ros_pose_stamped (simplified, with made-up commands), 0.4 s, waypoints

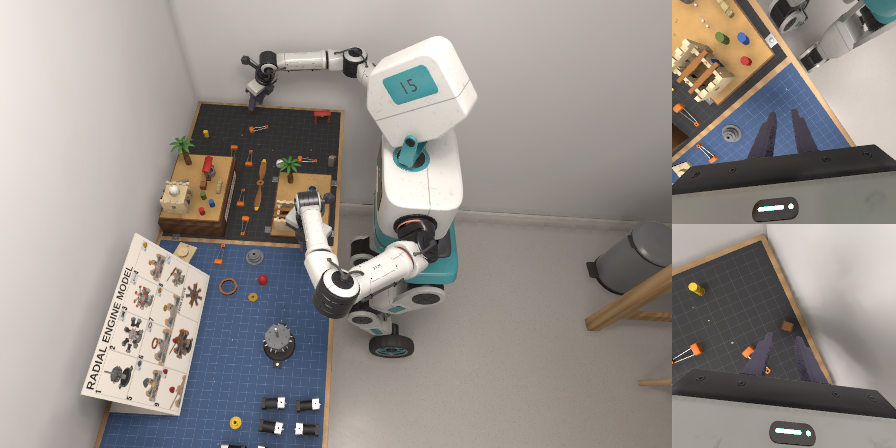R 609 -522 70, 31 -19 -93, -54 -84 -1, 40. L 340 151 119, 0 0 -100, -87 50 0, 27. Base. Camera 276 790 1314, -1 -53 -85, -100 -5 4
right_pose: {position: {x: 0.6088, y: -0.5217, z: 0.0697}, orientation: {x: 0.944, y: -0.275, z: 0.176, w: 0.048}}
right_gripper: {position: 0.0404}
left_pose: {position: {x: 0.3404, y: 0.1507, z: 0.1186}, orientation: {x: -0.501, y: 0.866, z: -0.002, w: 0.001}}
left_gripper: {position: 0.0275}
base: {forward: 0.0000, left: 0.0000, turn_left: 0.000}

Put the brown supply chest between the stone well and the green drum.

right_pose: {position: {x: 0.6314, y: -0.5439, z: 0.0637}, orientation: {x: 0.909, y: -0.360, z: 0.196, w: 0.076}}
left_pose: {position: {x: 0.3408, y: 0.1502, z: 0.1188}, orientation: {x: -0.500, y: 0.866, z: -0.002, w: 0.000}}
base: {forward: 0.0001, left: 0.0001, turn_left: 0.000}
